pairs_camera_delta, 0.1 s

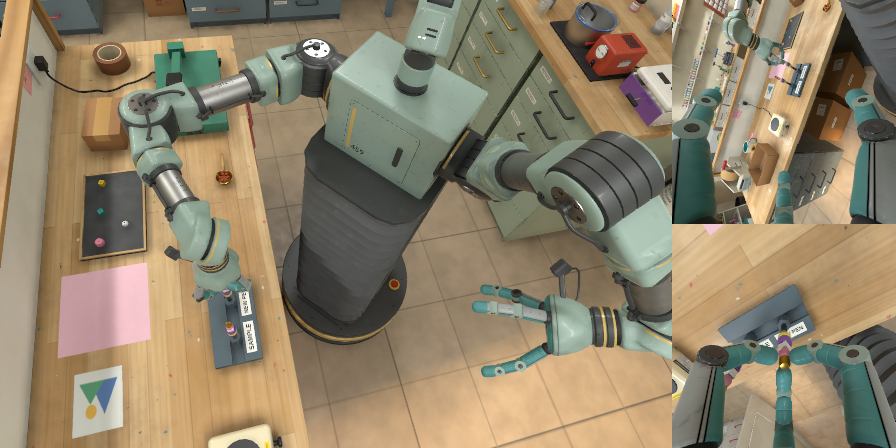R -245 134 902, -11 46 88, 70 -59 39, 16, tips 0 -16 132, 14 8 132, -14 8 133. L 251 164 689, -91 6 41, 32 -53 79, 142, tips 0 82 147, 71 -41 147, -71 -41 147. Base. Camera 1037, 11 -46 -88

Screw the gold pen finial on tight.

R: position x=+0 y=-1 z=+1 rotation rx=+4.3 ry=-18.0 rz=-34.3 grip=-1 thumb thumb_x=+0 thumb_y=+0 thumb_z=+0 index index_x=+0 index_y=+0 index_z=+0 middle middle_x=+0 middle_y=+0 middle_z=+0 | L: rotation rx=-0.1 ry=+0.0 rz=+0.0 | base forward=+0 left=+0 turn_left=+0.0
